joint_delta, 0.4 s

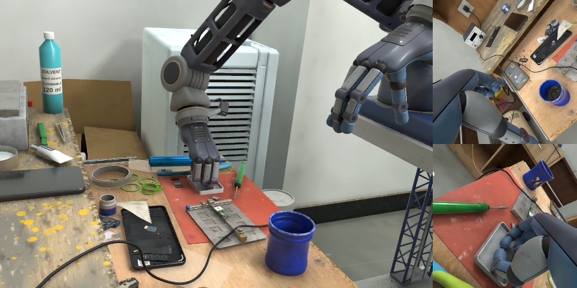R joints -11 63 -30 92 75 68 -152, 695 -113 0, 0 0 -100, -1 100 0, 0, tips 14 31 90, 16 48 91, 6 37 60, -8 34 53. L joints 1 8 -12 134 80 9 -88, 611 185 226, 0 0 -100, -100 0 0, 81, tips 13 10 103, 18 -89 104, 3 -89 105, -11 -90 102. Torso joints 432. Camera 983 577 368, -38 -86 -35, -92 38 8

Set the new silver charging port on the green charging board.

R487454497549532471545500t501504498i501496498m500500496r500500497
